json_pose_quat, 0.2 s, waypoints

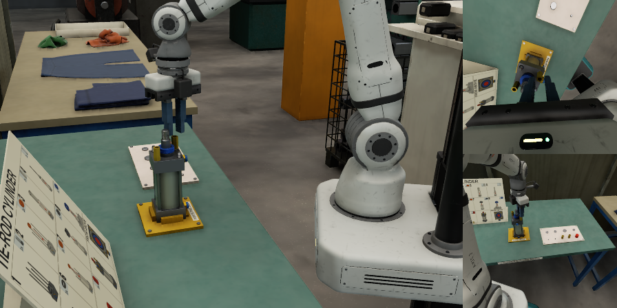R 488 44 203, 1 1 -100, -66 -75 -2, 19. Base. Camera 229 1040 573, 12 -91 -39, -99 -14 1
{"arm": {"position": [0.488, 0.044, 0.203], "rotation": [0.008, -0.936, 0.351, -0.001], "gripper": 0.019}, "base": [0.000, 0.000, 0.000]}

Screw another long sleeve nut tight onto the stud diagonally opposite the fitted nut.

{"arm": {"position": [0.488, 0.044, 0.191], "rotation": [0.008, -0.990, 0.142, -0.001]}}
